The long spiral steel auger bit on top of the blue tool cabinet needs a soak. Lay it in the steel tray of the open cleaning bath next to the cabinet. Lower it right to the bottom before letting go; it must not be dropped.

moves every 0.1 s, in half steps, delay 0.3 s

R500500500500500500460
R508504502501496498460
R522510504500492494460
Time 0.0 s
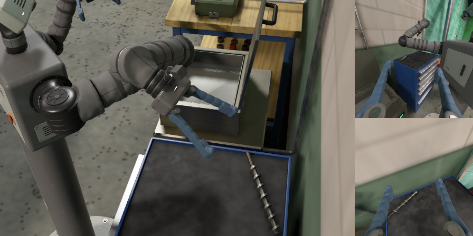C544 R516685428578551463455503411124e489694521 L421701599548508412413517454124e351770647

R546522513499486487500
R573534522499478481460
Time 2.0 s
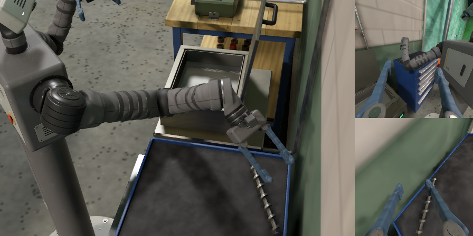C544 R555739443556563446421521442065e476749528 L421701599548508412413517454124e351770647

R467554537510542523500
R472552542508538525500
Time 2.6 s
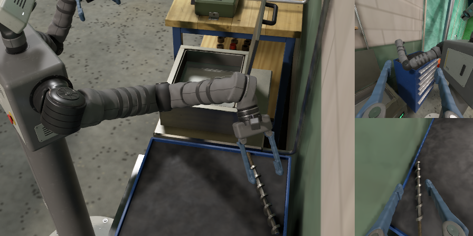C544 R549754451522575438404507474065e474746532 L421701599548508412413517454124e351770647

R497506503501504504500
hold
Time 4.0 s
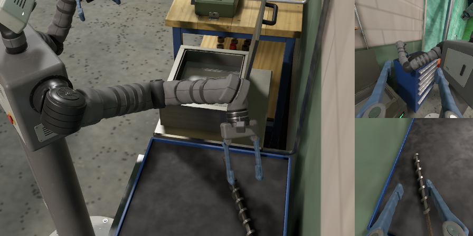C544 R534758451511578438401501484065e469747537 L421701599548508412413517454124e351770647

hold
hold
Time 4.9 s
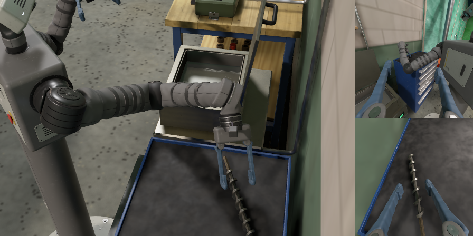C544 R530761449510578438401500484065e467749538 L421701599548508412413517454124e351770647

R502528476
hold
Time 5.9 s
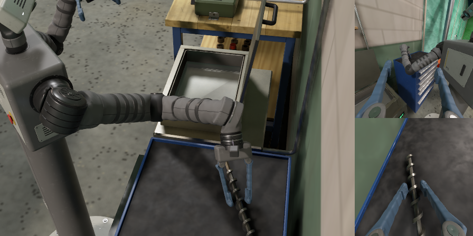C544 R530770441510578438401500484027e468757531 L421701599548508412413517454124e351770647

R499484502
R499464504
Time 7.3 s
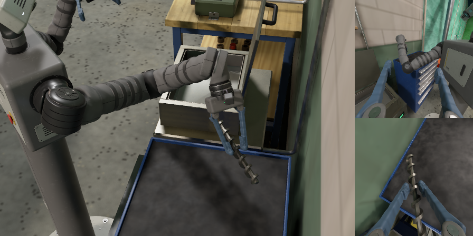C544 R530742469525581446407504463026e464743545 L421701599548508412413517454124e351770647

hold
hold
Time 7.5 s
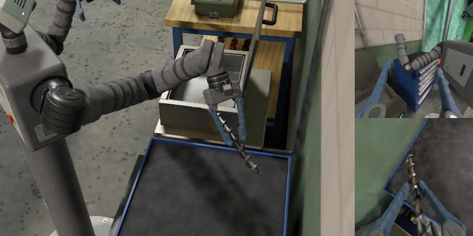C544 R530740474526581448408504460026e463744545 L421701599548508412413517454124e351770647

hold
R503492519501496498500e497508497
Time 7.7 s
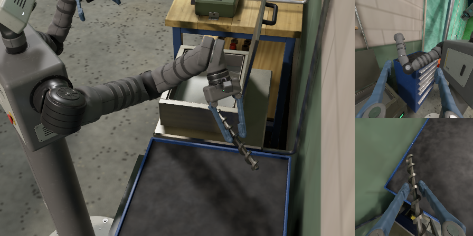C544 R530740476526581448409504460026e463744545 L421701599548508412413517454124e351770647

R507486541501490496500e495514497
R510476577500482492500e486524498
R511470605499474487500e477532502
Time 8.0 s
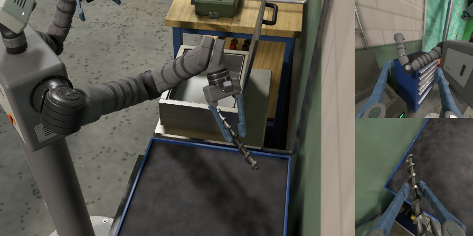C544 R530740476526581448409504460026e463744545 L421701599548508412413517454124e351770647

R507466628497468481500e461542506
R497468642497466474500e452556502
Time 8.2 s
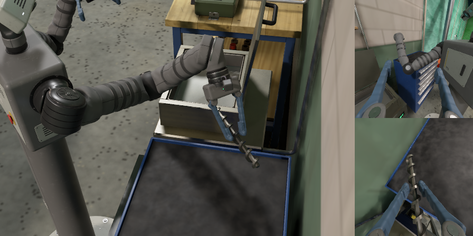C544 R530739478528581449409505458026e463745545 L421701599548508412413517454124e351770647

R485474647496464470500e450574486
R472480648497462466500e452586472
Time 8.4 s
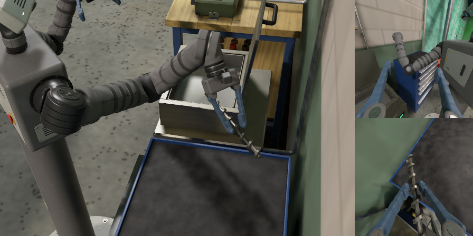C544 R531737486534580450412507453026e461747545 L421701599548508412413517454124e351770647

R461488645497462464500e453590460
R453494645497462464500e454586456
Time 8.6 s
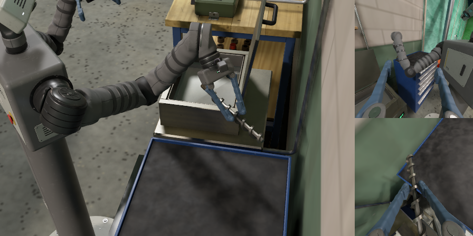C544 R531734497543577453418512445026e457751545 L421701599548508412413517454124e351770647

R444498644499460466500
R439502643498460468500
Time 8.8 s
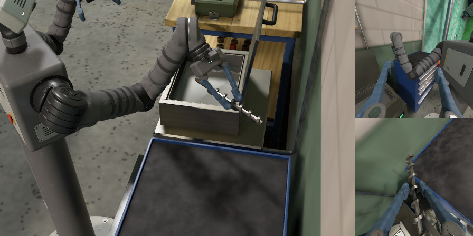C544 R530732508555572457425519437026e454758543 L421701599548508412413517454124e351770647

R433506641499458475500
R429508638499456479500
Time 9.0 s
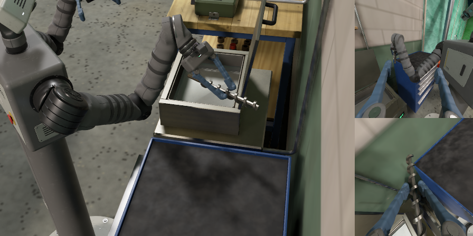C544 R526731520566565462434525429026e450766540 L421701599548508412413517454124e351770647

R431510639497452487500
R434512637496448493500e484522481
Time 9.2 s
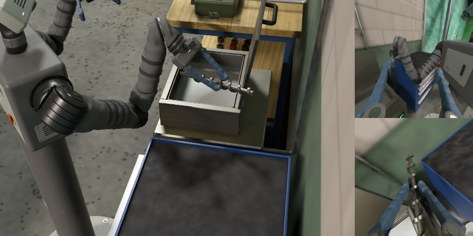C544 R522731531576558469445530422026e446772536 L421701599548508412413517454124e351770647

R442514631492448498500
R451514626489448503500
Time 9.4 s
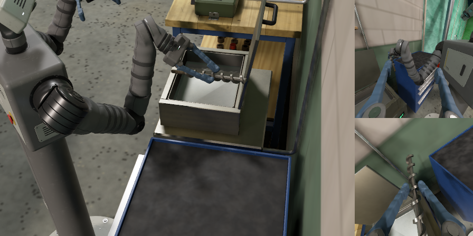C544 R516732543582552478457533416026e443776534 L421701599548508412413517454124e351770647

R462514616486448507500
R472516611485450510500
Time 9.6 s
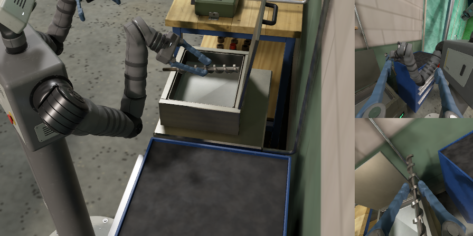C544 R509733557587549492473533409026e441778532 L421701599548508412413517454124e351770647

R481518601482452512500
R488520596479454515500
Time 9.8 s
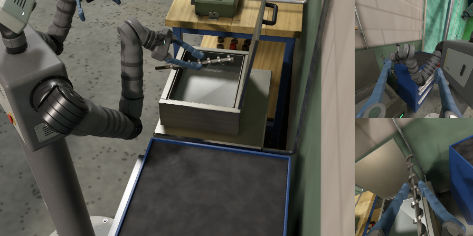C544 R506734564587550500483530406026e441778531 L421701599548508412413517454124e351770647

R496524590477454515500e530474510
R501528587475454516500e540472507
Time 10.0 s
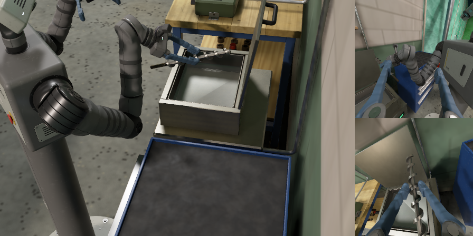C544 R504736573585552510495526404026e441778532 L421701599548508412413517454124e351770647

R509536583475456516500e552470498
R518542579473456515500e555470494
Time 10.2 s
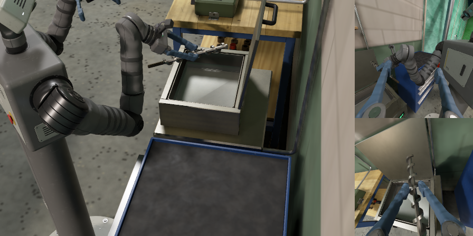C544 R503737581581556517507520402026e443776534 L421701599548508412413517454124e351770647

R527552578473456515500e550472493
R535564576474456514500e544476491
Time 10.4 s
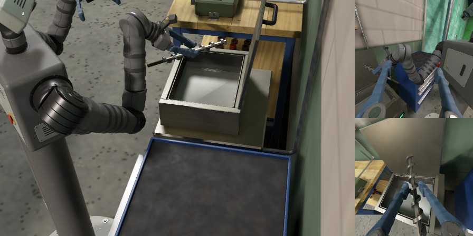C544 R502740588576561523518514403026e445774535 L421701599548508412413517454124e351770647

R548578575477456515500e524486496
R559588574480454511500e503494503
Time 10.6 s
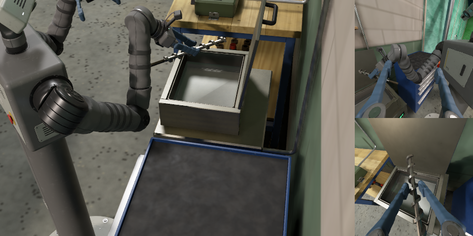C544 R503743595570566527530508405026e449771535 L421701599548508412413517454124e351770647

R568600572487452509500e488504505
R570606569492452506500
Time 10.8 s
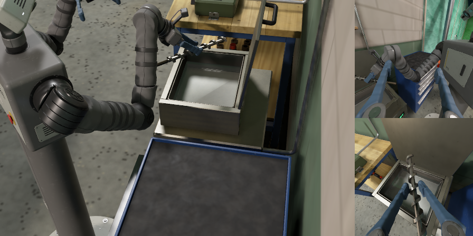C544 R506748601563571530541502409026e453769534 L421701599548508412413517454124e351770647

R574608564499454504500
R571604559505458503500
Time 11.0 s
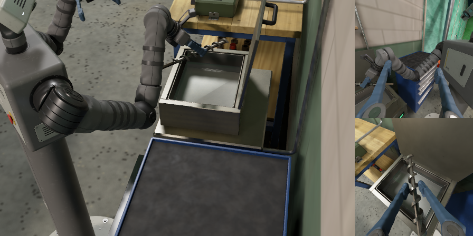C544 R510755607557576532552497414026e454768534 L421701599548508412413517454124e351770647

R562588548510466503500
R546568535510474501500
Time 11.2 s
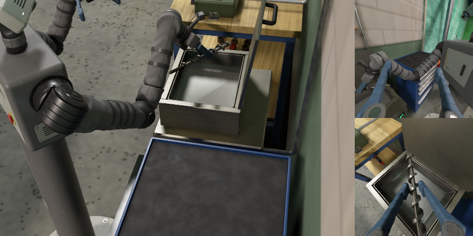C544 R516764613550579536563496422026e453768535 L421701599548508412413517454124e351770647

R530540520508484500500
hold
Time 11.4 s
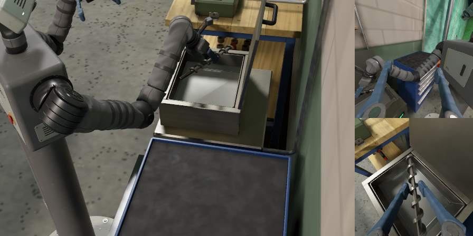C544 R521772618544579542572497431026e452769535 L421701599548508412413517454124e351770647

hold
hold
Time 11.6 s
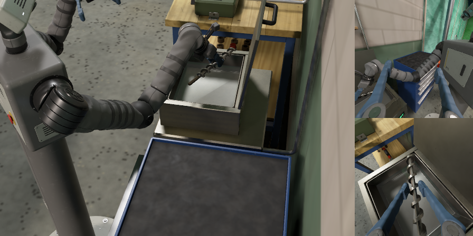C544 R526779621539579548578499437026e452769535 L421701599548508412413517454124e351770647

hold
R500514500
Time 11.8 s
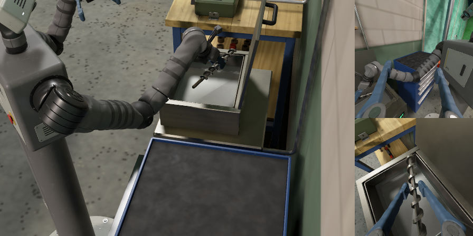C544 R527782622538578550580500440026e452769535 L421701599548508412413517454124e351770647

R500532500
R500562500
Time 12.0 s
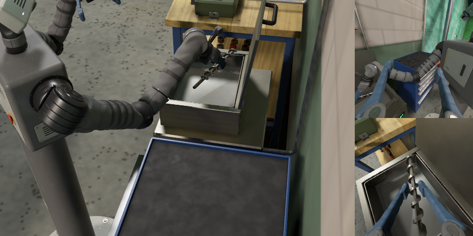C544 R528782622538577551580500440026e452769535 L421701599548508412413517454124e351770647

R501584498
R501598498e473530484
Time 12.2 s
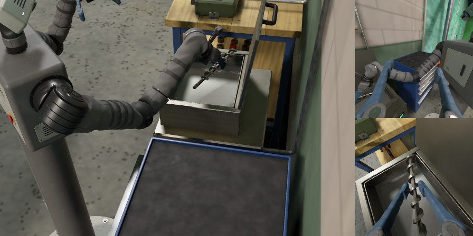C544 R528783622538577551580500440026e452769535 L421701599548508412413517454124e351770647

R501600498501500498500
R501596498
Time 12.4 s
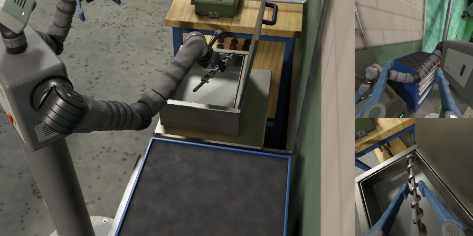C544 R528788623538578551580500440026e450770535 L421701599548508412413517454124e351770647

R499588498
R500576500
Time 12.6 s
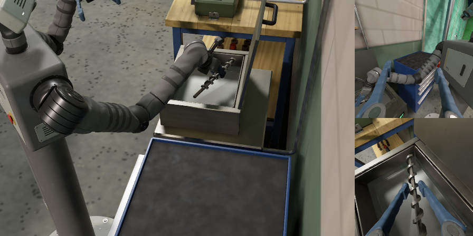C544 R528796622538577551580500440026e448773534 L421701599548508412413517454124e351770647

R498568499
R498556499
